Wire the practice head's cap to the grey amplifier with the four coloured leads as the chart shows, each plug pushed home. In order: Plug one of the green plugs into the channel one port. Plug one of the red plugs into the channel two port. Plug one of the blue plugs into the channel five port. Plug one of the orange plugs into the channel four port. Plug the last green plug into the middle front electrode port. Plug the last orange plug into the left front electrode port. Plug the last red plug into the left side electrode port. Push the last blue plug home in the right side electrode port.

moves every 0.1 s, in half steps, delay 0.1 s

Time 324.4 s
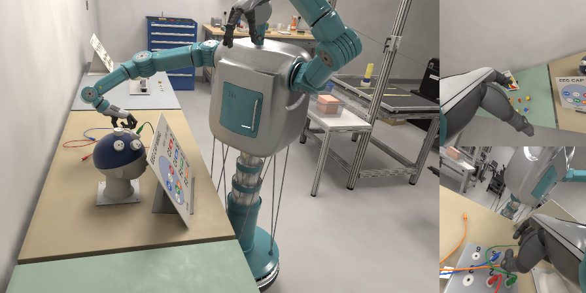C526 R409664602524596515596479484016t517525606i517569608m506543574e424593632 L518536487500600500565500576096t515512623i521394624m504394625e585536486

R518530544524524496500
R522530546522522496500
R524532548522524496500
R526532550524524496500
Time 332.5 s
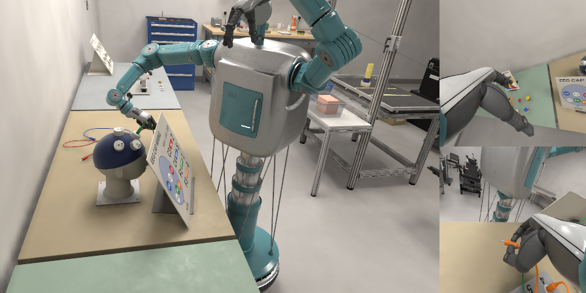C526 R430666614530593522588482456002t518534606i519557608m507545563e428588657 L518536487500600500565500576096t515512623i521394624m504394625e585536486

R480474450472482508500
R482476452472482508500
R484476452472484508500
R486476452470484510500
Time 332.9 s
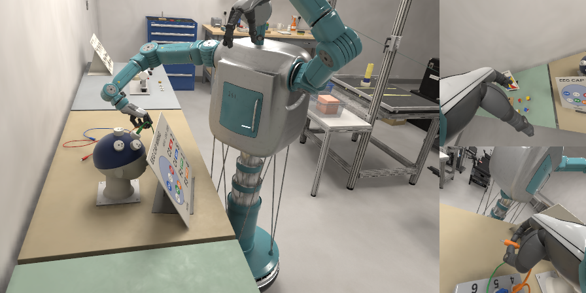C526 R426661604523597508594480471002t518534606i519557608m507545563e427587654 L518536487500600500565500576096t515512623i521394624m504394625e585536486

R488476454470482510500
R488478456472482510500
R490478458472484510500
R492478458470484510500
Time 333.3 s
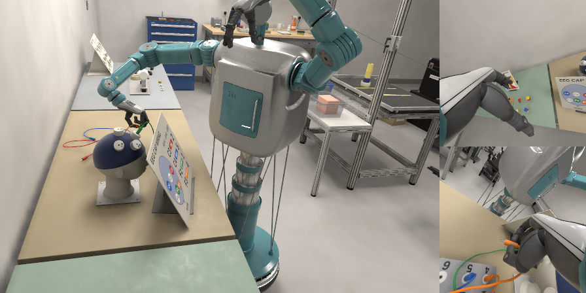C526 R423655592515598487598484489002t518534606i519557608m507545563e426586652 L518536487500600500565500576096t515512623i521394624m504394625e585536486

R494478460470482510500
R494480462472482510500
R496480464472484510500
R498480464470484510500
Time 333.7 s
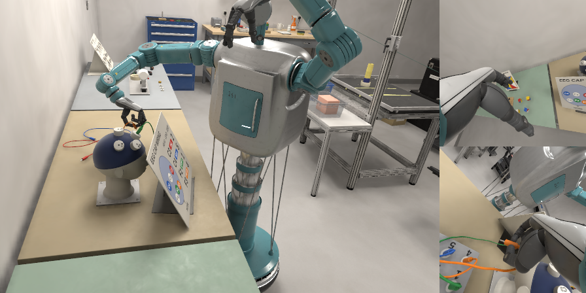C526 R421651584511595470599490503002t518534606i519557608m507545563e426586651 L518536487500600500565500576096t515512623i521394624m504394625e585536486

R500480466470484512500
R502480468472484512500
R502480470472484512500t500504499i501495498
R504482472472484512500
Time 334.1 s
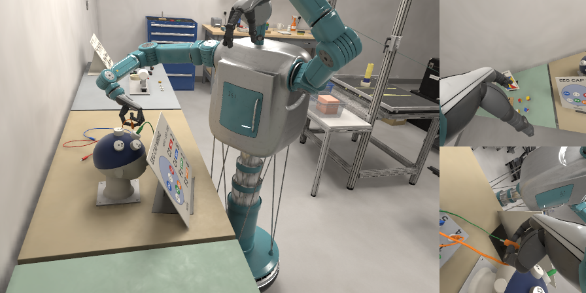C526 R421646575507586449598502518002t518534606i519557608m507545563e426585651 L518536487500600500565500576096t515512623i521394624m504394625e585536486

R506482472470484512500
R508480474470482512500
R508480476472482512500
R510482478472484512500
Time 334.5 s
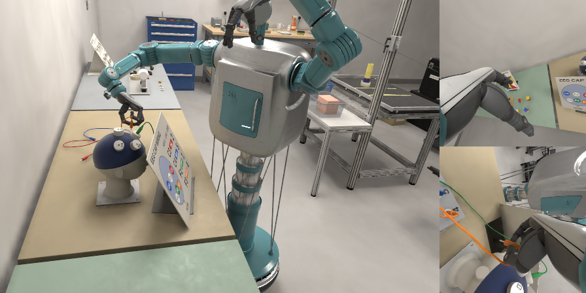C526 R422641568507574433594516529002t518534606i519557608m507545563e426585652 L518536488500600500565500576096t515512623i521394624m504394625e585536486

R512482478472484512500
R514482480472482512500
R514482484472482512500
R516482484472484512500
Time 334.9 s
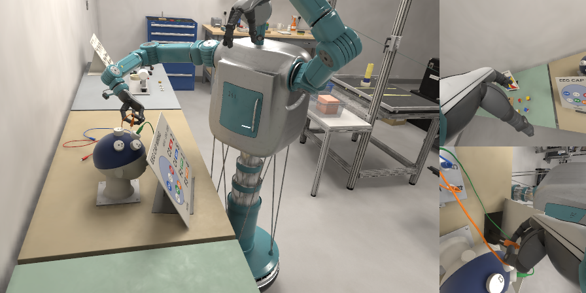C526 R425637564510561422589530535002t518534606i519557608m507545563e427585654 L518536488500600500565500576096t515512623i521394624m504394625e585536486

R518484486472484512500
R518484488474484514500
R520484488474484514500
R522486490474482512500
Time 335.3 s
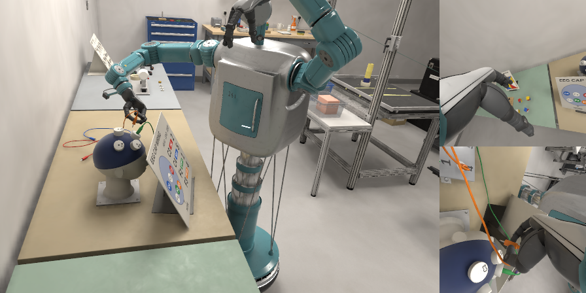C526 R428633560515546412581546537002t518534606i519557608m507545563e428585656 L518536487500600500565500576096t515512623i521394624m504394625e585536486

R522488490474482512500
R520488490474484514500
R522492490474484514500
R522494490474482512500
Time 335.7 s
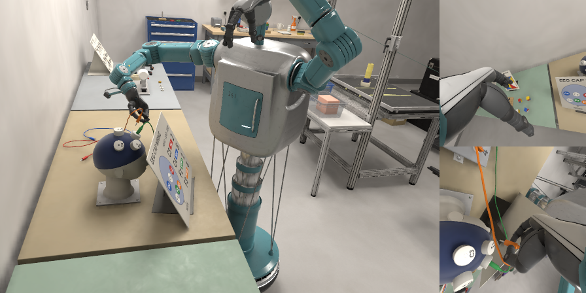C526 R433630558523530407570561537002t518534606i519557608m507545563e428585658 L518536487500600500565500576096t515512623i521394624m504394625e585536486

R520498488476482512500
R518502488478486512500e498500496
R508508486486492508500
R498510486
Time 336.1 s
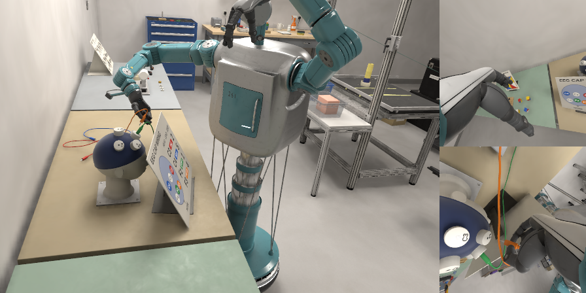C526 R438629555532515407559574532002t518534606i519557608m507545563e428586658 L518536487500600500565500576096t515512623i521394624m504394625e585536486

R496508490
hold
hold
hold
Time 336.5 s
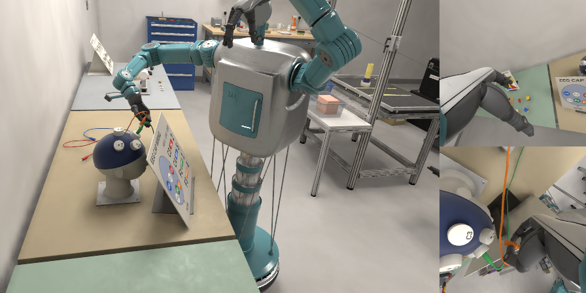C526 R438630553533514407558575532002t518534606i519557608m507545563e428586657 L518536487500600500565500576096t515512623i521394624m504394625e585536486

hold
hold
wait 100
R496506492500498498500
R492512484500496498500
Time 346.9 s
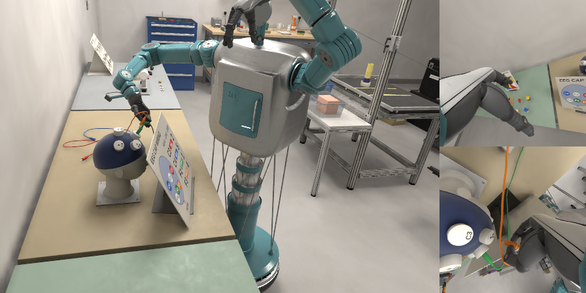C526 R438630553533514407558575532002t518534606i519557608m507545563e428586657 L518536487500600500565500576096t515512623i521394624m504394625e585536486

R490516482
R492514484
R494512488
R496508490
